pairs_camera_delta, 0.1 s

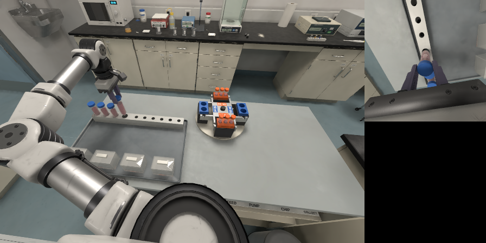R -309 -110 661, 1 63 77, -11 77 -63, 33. Base. Head 6 50. Camera 611, 0 -64 -77

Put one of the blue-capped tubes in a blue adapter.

position x=+9 y=-22 z=-26 rotation rx=+0.0 ry=+0.0 rz=+0.0 grip=-33 | base forward=+0 left=+0 turn_left=+0.0
